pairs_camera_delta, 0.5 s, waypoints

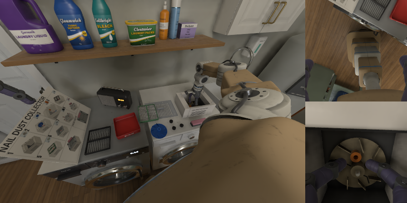R 309 15 812, 0 72 70, -18 -69 71, 28, tips 0 -23 146, 0 22 146. L -341 31 196, 0 72 70, 71 -49 51, 126, tips 0 75 146, 0 -74 147. Base. Head -45 44. Camera 645, 0 -72 -70

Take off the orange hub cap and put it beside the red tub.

R: position x=+1 y=+21 z=+21 grip=-3 thumb thumb_x=+0 thumb_y=+2 thumb_z=+1 index index_x=+0 index_y=-1 index_z=+0 | L: position x=+0 y=+0 z=+0 rotation rx=+0.0 ry=+0.0 rz=+0.0 | base forward=+0 left=+0 turn_left=+0.0
